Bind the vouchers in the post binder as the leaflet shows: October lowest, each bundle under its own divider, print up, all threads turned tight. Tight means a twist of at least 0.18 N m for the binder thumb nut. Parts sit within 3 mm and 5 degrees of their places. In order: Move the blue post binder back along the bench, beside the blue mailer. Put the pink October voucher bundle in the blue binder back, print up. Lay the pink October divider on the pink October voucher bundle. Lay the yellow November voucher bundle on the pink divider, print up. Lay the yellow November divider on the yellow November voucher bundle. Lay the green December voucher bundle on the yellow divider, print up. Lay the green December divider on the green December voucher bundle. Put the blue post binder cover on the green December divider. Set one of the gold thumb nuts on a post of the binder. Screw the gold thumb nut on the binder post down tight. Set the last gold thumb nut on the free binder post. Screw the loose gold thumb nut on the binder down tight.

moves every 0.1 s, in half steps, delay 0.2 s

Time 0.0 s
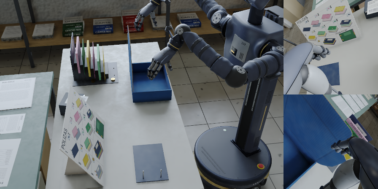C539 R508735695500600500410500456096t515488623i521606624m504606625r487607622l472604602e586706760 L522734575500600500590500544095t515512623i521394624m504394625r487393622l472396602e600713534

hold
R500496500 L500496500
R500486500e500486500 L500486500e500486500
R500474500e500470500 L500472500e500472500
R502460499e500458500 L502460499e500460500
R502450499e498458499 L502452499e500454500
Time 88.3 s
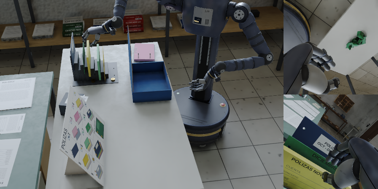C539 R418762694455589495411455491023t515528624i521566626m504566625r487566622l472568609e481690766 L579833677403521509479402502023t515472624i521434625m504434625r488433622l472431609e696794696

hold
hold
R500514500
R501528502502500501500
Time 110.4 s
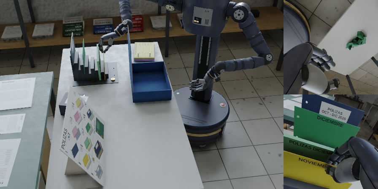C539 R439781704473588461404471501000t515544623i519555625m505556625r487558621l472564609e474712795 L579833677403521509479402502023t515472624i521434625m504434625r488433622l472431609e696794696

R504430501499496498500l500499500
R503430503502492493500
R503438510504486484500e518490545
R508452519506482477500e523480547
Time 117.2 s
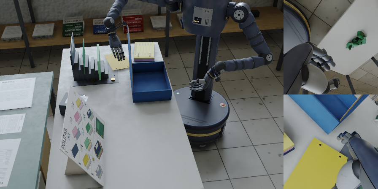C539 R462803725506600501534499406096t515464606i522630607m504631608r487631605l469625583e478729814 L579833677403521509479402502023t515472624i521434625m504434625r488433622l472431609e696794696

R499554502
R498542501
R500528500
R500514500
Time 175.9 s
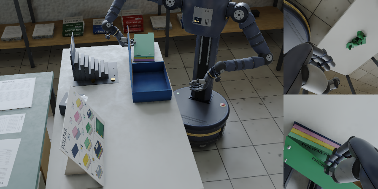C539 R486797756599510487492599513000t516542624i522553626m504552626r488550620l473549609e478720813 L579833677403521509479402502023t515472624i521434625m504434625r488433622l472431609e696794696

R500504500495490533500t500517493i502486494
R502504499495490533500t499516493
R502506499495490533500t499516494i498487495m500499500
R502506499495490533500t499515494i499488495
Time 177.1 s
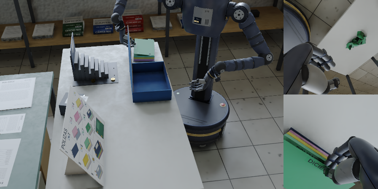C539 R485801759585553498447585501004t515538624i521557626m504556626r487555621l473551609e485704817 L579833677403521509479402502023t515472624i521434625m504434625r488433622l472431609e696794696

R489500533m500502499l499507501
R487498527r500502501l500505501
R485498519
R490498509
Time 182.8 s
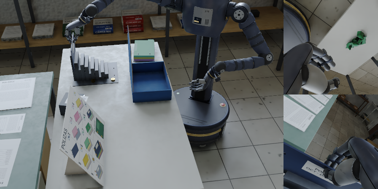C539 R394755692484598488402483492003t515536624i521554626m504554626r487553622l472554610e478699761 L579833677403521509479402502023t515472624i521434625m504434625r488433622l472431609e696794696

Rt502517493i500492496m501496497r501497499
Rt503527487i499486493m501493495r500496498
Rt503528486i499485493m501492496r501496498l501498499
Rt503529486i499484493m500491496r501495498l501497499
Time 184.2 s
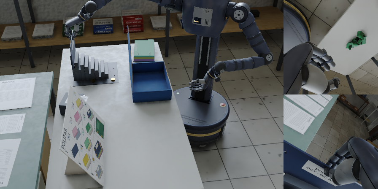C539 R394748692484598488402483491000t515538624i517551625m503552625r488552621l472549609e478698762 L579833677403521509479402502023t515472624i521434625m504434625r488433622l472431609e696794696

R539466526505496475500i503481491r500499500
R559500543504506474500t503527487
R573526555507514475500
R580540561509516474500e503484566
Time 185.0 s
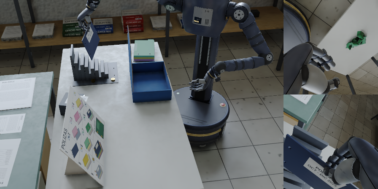C539 R418746709517598494401517499000t516539624i518553625m504551625r488550621l473548609e479692778 L579833677403521509479402502023t515472624i521434625m504434625r488433622l472431609e696794696

R573550561505510461500
R573550561505508461500
R571550562502508460500t501527487i501481491r500499499
R569548560502508460500
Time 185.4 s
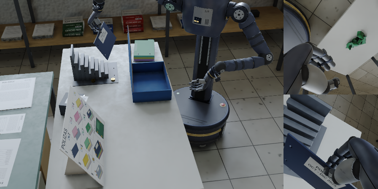C539 R434756722542591495410542507000t516539624i518553626m504551625r488549621l473548609e478697791 L579833677403521509479402502023t515472624i521434625m504434625r488433622l472431609e696794696

R564546560500506460500
R556540552501504464500t500528487i498484493e501574550
R551536543501504468500e507538538
R548532542501504470500e516490531
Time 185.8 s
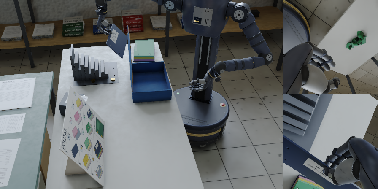C539 R449766734565576493425565511000t516538624i522552625m504551625r488550621l473548609e476712805 L579833677403521509479402502023t515472624i521434625m504434625r488433622l472431609e696794696

R554532546500504466500i497486493e518468526
R558534551499504463500
R556534554496504461500
R554530553496504461500t500528486i499484493
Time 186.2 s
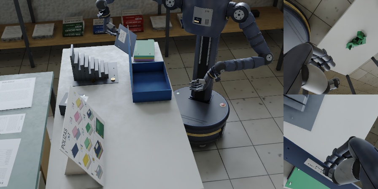C539 R461772744581558491443581513000t516538624i521552625m504551625r488550620l473548609e479713812 L579833677403521509479402502023t515472624i521434625m504434625r488433622l472431609e696794696

R555528548498502461500
R554524546498502461500
R553522544496502461500
R551520543495502462500i500483492
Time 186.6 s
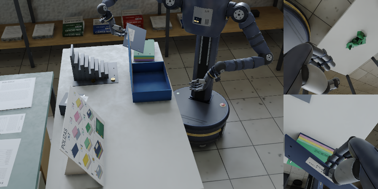C539 R473778755594533488469594513000t516539624i520552625m504551625r488549620l473548609e483709816 L579833677403521509479402502023t515472624i521434625m504434625r488433622l472431609e696794696

R550526539495502464500
R540532529497500470500
R524542509499500482500i501482491
R508544493
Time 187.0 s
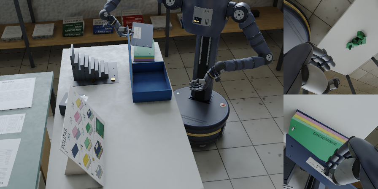C539 R485783764599504486498599510000t515539624i518552625m504551625r488549620l473548609e483710817 L579833677403521509479402502023t515472624i521434625m504434625r488433622l472431609e696794696

R501528491501500498500
Rt500529486i498486494
Ri498488495m501494496
hold
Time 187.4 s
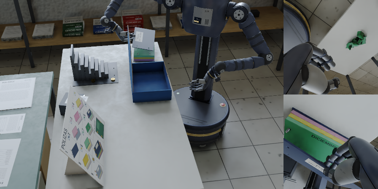C539 R486789763599500485502599510000t516537624i522550625m504551625r488550620l473548609e481714815 L579833677403521509479402502023t515472624i521434625m504434625r488433622l472431609e696794696

Ri499485494
Ri497487495m500493497
R500502492503498495500i496489495
R500506479506498486500
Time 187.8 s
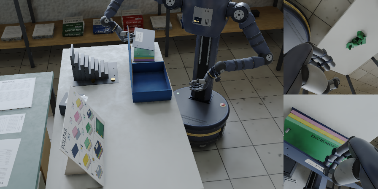C539 R486789763599500485501599510000t516537624i525550625m505551625r488551621l473548609e481715815 L579833677403521509479402502023t515472624i521434625m504434625r488433622l472431609e696794696

R499510469510500478500i498486494
R500512466511500476500
R501520475509500483500
R500530487504500493500
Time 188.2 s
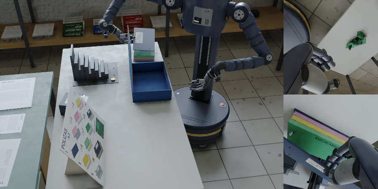C539 R486790758599490486512598516000t515538624i522552626m504551625r488550620l473548609e478722813 L579833677403521509479402502023t515472624i521434625m504434625r488433622l472431609e696794696

R501526498
R502512501499500498500
hold
hold
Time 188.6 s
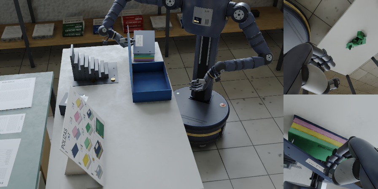C539 R486795756598485486517597519000t515538624i522551626m504551625r488550620l473548609e476731810 L579833677403521509479402502023t515472624i521434625m504434625r488433622l472431609e696794696

R499500498501500502500
R499502498502500501500
R498506499
R498510501
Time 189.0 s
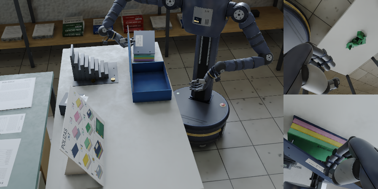C539 R486795756598486486517597519000t515538624i522551626m504551625r488550620l473548609e476731809 L579833677403521509479402502023t515472624i521434625m504434625r488433622l472431609e696794696

R501508502
R505506503t501529486i497485493r501497499
R504504499
R501502498
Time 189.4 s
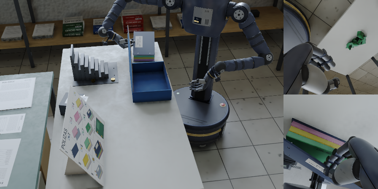C539 R485797756598486486517597520000t515538624i522551626m504551625r488550620l473548609e476732809 L579833677403521509479402502023t515472624i521434625m504434625r488433622l472431609e696794696

R499502498t503529486i503483492
R498504501
R499502502
hold
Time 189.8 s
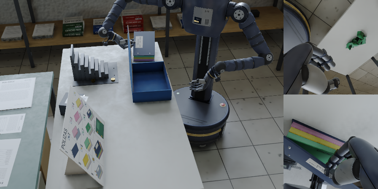C539 R486797756598486486517597520000t514538624i517551625m504551625r488550620l473548609e476733809 L579833677403521509479402502023t515472624i521434625m504434625r488433622l472431609e696794696

hold
R500500500498498513500t502527487i502485493m500494497r500498499
R500500500494494527500t502525489i502486494m500495498r500499499
R499498498493492531500t501522491i502488495m500496498
R499498498493492531500t501520491i501489495
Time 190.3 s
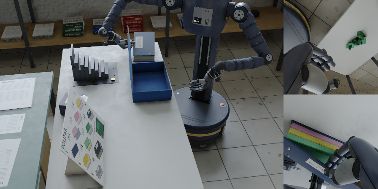C539 R485798756598489486513597519000t514538624i518551625m504551625r488550621l473548609e476732809 L579833677403521509479402502023t515472624i521434625m504434625r488433622l472431609e696794696

R499500498494494533500t500519492i499491496m501496498
R500500500494494533500t500518493m501496498r500498499
R502500499494492533500t501517493r500498499
R501498498494492533500i499491496
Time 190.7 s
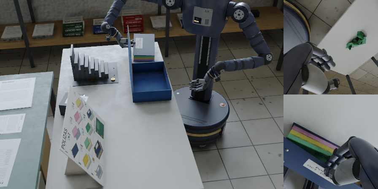C539 R485799756599512492489598513000t514538624i520552625m504552625r488551621l473548609e478723812 L579833677403521509479402502023t515472624i521434625m504434625r488433622l472431609e696794696

R501498498495494531500t500516494i499492497
R501500498495494531500
R502502499494494533500
R502502499495492531500t500511496i499493497m500497498
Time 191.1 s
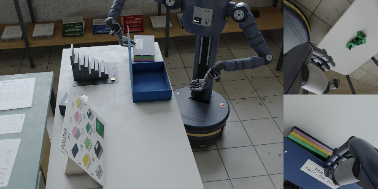C539 R485800756593537496463593506000t515539623i521553626m504552626r488552621l473549609e482712816 L579833677403521509479402502023t515472624i521434625m504434625r488433622l472431609e696794696

R501498502498496520500t500504499i500497499m500499499r500499499l500499500
R500498506t500499500i500501500m500501500r500500499l500500499
R497498511t500498500i500502500m500501500r500501499
R494498514t500497500i500503500m500503500r500502499l500504500
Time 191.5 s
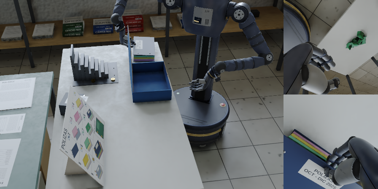C539 R485800756585553498447585501000t515538623i521553626m504553626r487554622l472550610e484707817 L579833677403521509479402502023t515472624i521434625m504434625r488433622l472431609e696794696

R492498521t499496500i500504500m500504500r500503500l499505501
R490500528t500495500i500506500m500506499r500505500l500513501
R487500533t500498500r500505500l500510500
R485500532r500503500
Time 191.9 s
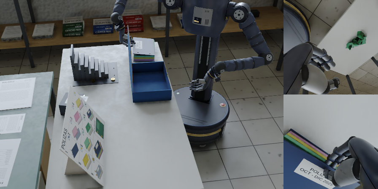C539 R484800759585553498447585501007t515535624i521556626m504556626r487557621l473553609e485705818 L579833677403521509479402502023t515472624i521434625m504434625r488433622l472431609e696794696

R483498526t500501501l500503499
R482498518
R488498510
hold
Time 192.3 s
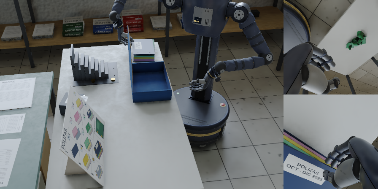C539 R480800766585553498447585501014t515532624i521561626m504561625r487562621l473563609e487703820 L579833677403521509479402502023t515472624i521434625m504434625r488433622l472431609e696794696

hold
hold
R506500498
R510500499
R511500501
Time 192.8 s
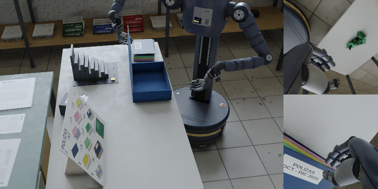C539 R479800767585553498447585502013t515533625i521561626m504561625r487562621l473564609e487702820 L579833677403521509479402502023t515472624i521434625m504434625r488433622l472431609e696794696

R509500501
R509500501
R509500503
R509500503
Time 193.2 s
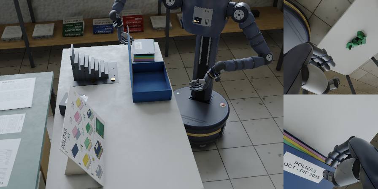C539 R481800767585553498447585501013t515533625i521561626m504561625r487562621l473564609e488702820 L579833677403521509479402502023t515472624i521434625m504434625r488433622l472431609e696794696

R507500504
R505500503
R505500503
R507500502
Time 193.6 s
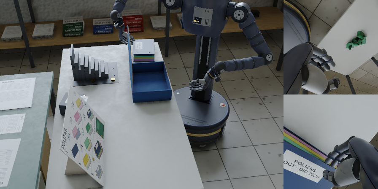C539 R483800767585553498447585502013t515533625i521561626m504561625r487562621l473564609e488701820 L579833677403521509479402502023t515472624i521434625m504434625r488433622l472431609e696794696

hold
R504500501
hold
hold
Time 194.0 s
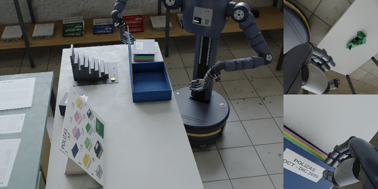C539 R484800768585553498447585501013t515533625i521561626m504561625r487562621l473564609e489700821 L579833677403521509479402502023t515472624i521434625m504434625r488433622l472431609e696794696

R500500500
R500498500
R498482501500498508500
R503464497500498519500
R529464479501500529500
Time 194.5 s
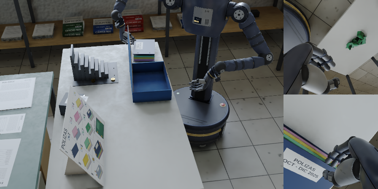C539 R484799768584555498445584501013t515533625i521561626m504561625r487562621l473564609e490699821 L579833677403521509479402502023t515472624i521434625m504434625r488433622l472431609e696794696

R557476462502500533500
R568486454501500531500
R560492458499500525500
R542504473499500517500
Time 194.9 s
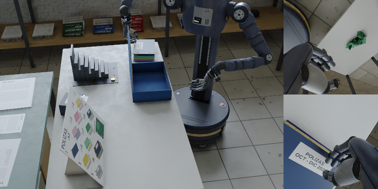C539 R491794763571570499430571501013t515533625i521561626m504561625r487562621l473564609e495690821 L579833677403521509479402502023t515472624i521434625m504434625r488433622l472431609e696794696

R521514487500502508500
R511520496
R506518500
R502510501
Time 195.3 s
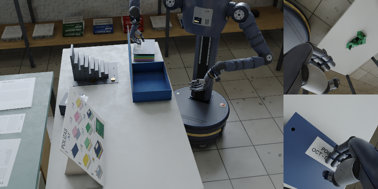C539 R499796758563578499422563502013t515533625i521561626m504561625r487562621l473564609e495685816 L579833677403521509479402502023t515472624i521434625m504434625r488433622l472431609e696794696

R501504502
R503502503
R504502505
R502502506m500502501
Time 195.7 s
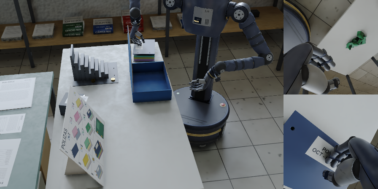C539 R499797758563578498422563502012t515533625i521561626m504560625r487562621l473564609e493687815 L579833677403521509479402502023t515472624i521434625m504434625r488433622l472431609e696794696

hold
R501502504
R501502504m500503502
R501502504
hold
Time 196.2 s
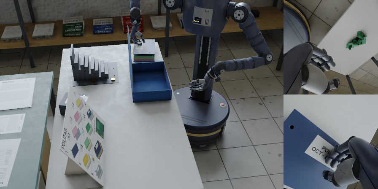C539 R500798759563578498422563502012t515533625i521561626m504559625r487562621l473564609e494686815 L579833677403521509479402502023t515472624i521434625m504434625r488433622l472431609e696794696

Rm499504501
hold
R499500502t500497500i500503500m499507501r500503500l500503500
R495496504t500489500i500511500m500512500r501510500l500511500
R489490504500500500500t500481500i500517500m500526500r500519500l500516501
R485488500501500502500t500480500i500518500m500526499r500516501l499518500
R483492499i500520499m501523498r500512500l500512500
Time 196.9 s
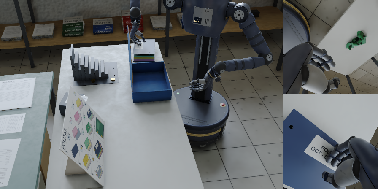C539 R499796759563578498422563502031t515523625i521569625m504569625r488571622l472574609e495685816 L579833677403521509479402502023t515472624i521434625m504434625r488433622l472431609e696794696

R483498499501500504500i500517499m501522498r500507500l500507499
R483500499500500506500i500515499
R483500499500500506500i500513500m500514500l500501500
R482502497499500504500i500512500
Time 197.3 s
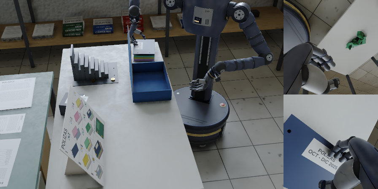C539 R497795759560580499420561502059t515510625i521581625m505587623r487584622l472586609e496684816 L579833677403521509479402502023t515472624i521434625m504434625r488433622l472431609e696794696

R482502497499500504500m499508502
R482502497499500504500
R485500498501500504500i500505499m499499502
R487498498502500506500i500502499m500490501
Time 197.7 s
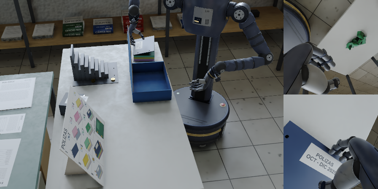C539 R493794758557582498418557502070t515509625i521591625m504598624r487585622l472587609e496684816 L579833677403521509479402502023t515472624i521434625m504434625r488433622l472431609e696794696

R487496498500500506500i500493501m500487501
R487496500500500506500i500492501m500490500
R485500498500500506500i500493501
R487504498500500506500m500498500
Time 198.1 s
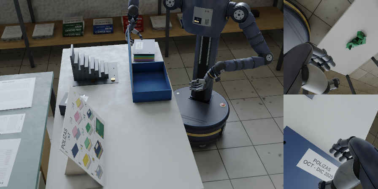C539 R490794758554584499416554502065t515509625i521590625m504588625r487585622l472587609e496683815 L579833677403521509479402502023t515472624i521434625m504434625r488433622l472431609e696794696

R493514498
R499524498501500502500
R502528499501500502500
R504530501
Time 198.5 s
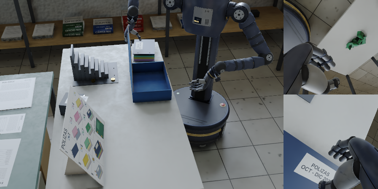C539 R488797757551586499414551502061t515509625i521585625m504585625r487585622l472587609e494685814 L579833677403521509479402502023t515472624i521434625m504434625r488433622l472431609e696794696

R504526501
R502522501
R500518500
R500514500
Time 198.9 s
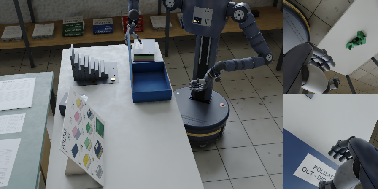C539 R489802757550587499414550502061t515509625i521585625m504585625r487585622l472587609e491688813 L579833677403521509479402502023t515472624i521434625m504434625r488433622l472431609e696794696

R501508502
hold
R501500504
hold
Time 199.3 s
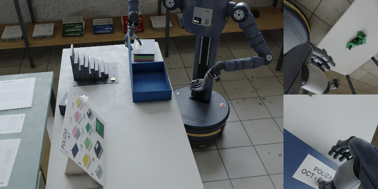C539 R489804758550587499413550502061t515509625i521585625m504585625r487585622l472587609e489691813 L579833677403521509479402502023t515472624i521434625m504434625r488433622l472431609e696794696

R501500504t500500499
R499500504
R499500504
hold
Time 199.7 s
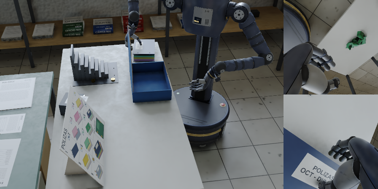C539 R489804759550587499413550502061t515509624i521585625m504585625r487585622l472587609e490690813 L579833677403521509479402502023t515472624i521434625m504434625r488433622l472431609e696794696

R501500502
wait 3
R500502500
hold
R500504500
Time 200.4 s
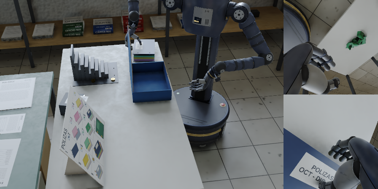C539 R489805759550587499413550502061t515509624i521585625m504585625r487585622l472587609e490690813 L579833677403521509479402502023t515472624i521434625m504434625r488433622l472431609e696794696

Rt500500501
R500502500
Rt500501501
Rt500502500
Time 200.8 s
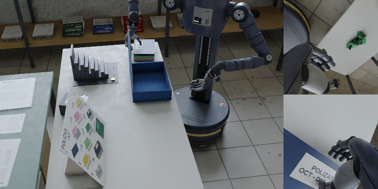C539 R489805759550587499414550502062t515508624i521585625m504585625r487585622l472587609e489690813 L579833677403521509479402502023t515472624i521434625m504434625r488433622l472431609e696794696

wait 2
R501502502
R501504504t501502500
hold
R501502504t500503500
R501502504
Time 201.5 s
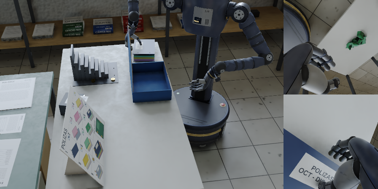C539 R489805759550586499414550502062t515508624i521585625m504585625r487585622l472587609e490690813 L579833677403521509479402502023t515472624i521434625m504434625r488433622l472431609e696794696

R502502506
R500502506t499503500
Rt498504500
hold
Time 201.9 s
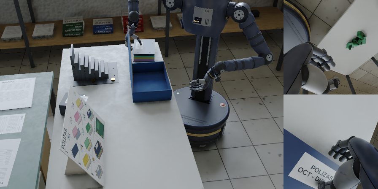C539 R489805760550586499414550502061t517508624i521585625m504585625r487585622l472587609e490690813 L579833677403521509479402502023t515472624i521434625m504434625r488433622l472431609e696794696

Rt497504500
hold
Rt497504500
hold
R499504504t496504501
R500504506
Rt496505500
